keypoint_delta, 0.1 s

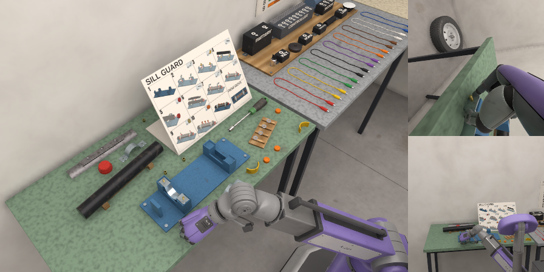R -67 911 422, -42 81 40, -68 1 -73, 8, tips 16 26 122, 16 67 123, 7 32 72, -8 28 66, -17 31 57. Base. Camera 929, -2 75 66, 100 2 0

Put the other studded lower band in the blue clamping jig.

R500491500495500495506500507t502518494i502482496m500501499r500500498l500500500 B500500500
